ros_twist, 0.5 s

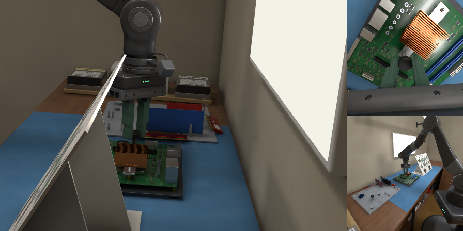R 458 -379 840, -1 0 -100, -99 -14 1, 22. Base. Camera -111 -1315 1171, 56 79 -26, 83 -56 7

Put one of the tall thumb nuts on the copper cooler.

twist: {linear: {x: 0.001, y: 0.000, z: -0.007}, angular: {x: 0.00, y: 0.00, z: 0.00}}
gripper: {position: 0.010}
cmd_vel: {linear: {x: 0.000, y: 0.000}, angular: {z: 0.000}}
